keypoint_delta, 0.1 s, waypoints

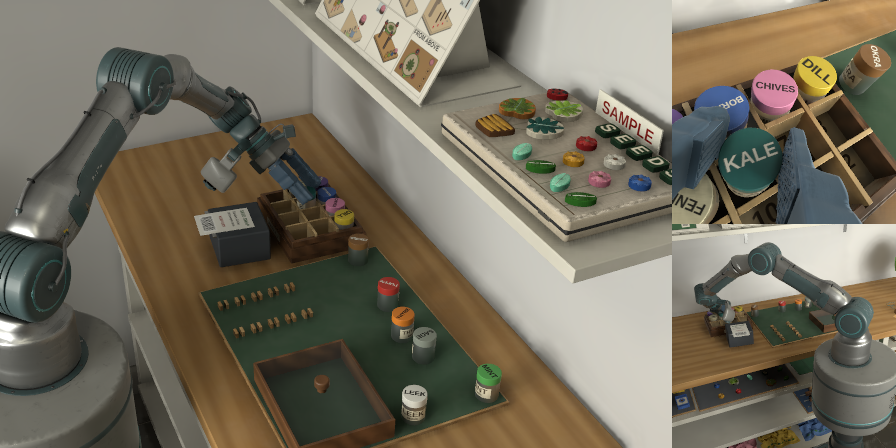R -56 1117 1783, 66 70 -26, -35 -1 -94, 41. Base. Camera 1201, 0 56 83, 100 -1 0

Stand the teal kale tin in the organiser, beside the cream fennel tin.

R499512500500499496504499504 B500500500
